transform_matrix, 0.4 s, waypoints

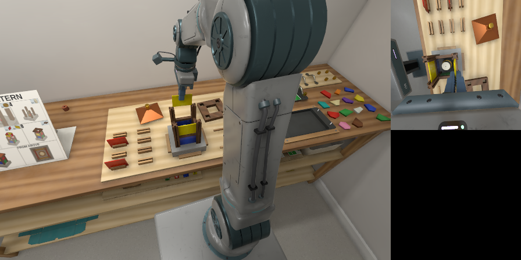R 501 33 243, 1 15 -99, 100 -7 0, 3. Camera -4 129 682, 60 -18 -78, -29 -96 0
matrix: 0.068 0.998 0.014 0.501 0.987 -0.070 0.148 0.033 0.149 0.003 -0.989 0.243; gripper: 0.003

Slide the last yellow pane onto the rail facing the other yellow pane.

matrix: 0.069 0.998 0.007 0.502 0.993 -0.069 0.096 0.034 0.096 0.000 -0.995 0.220; gripper: 0.000
